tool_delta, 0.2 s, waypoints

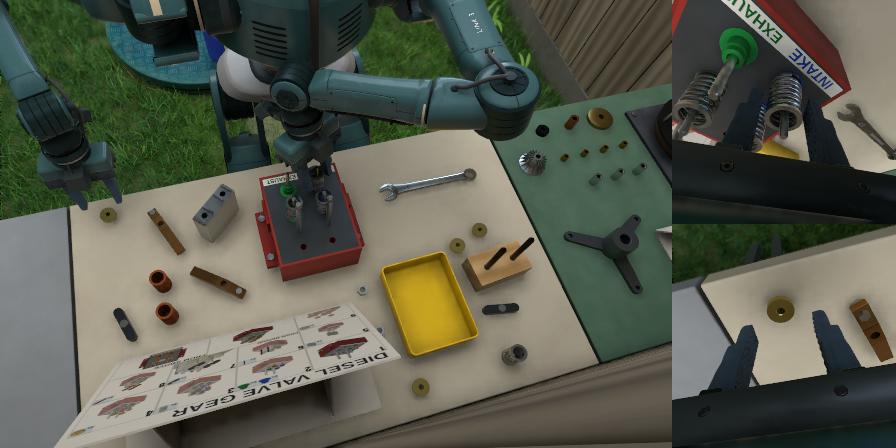R -400 822 431, 4 99 -16, 96 0 26, 52. L 6 768 461, 18 97 -18, 70 0 71, 39. Base. Camera 881, 5 90 43, 100 -5 0

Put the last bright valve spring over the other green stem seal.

L485501461500500500500
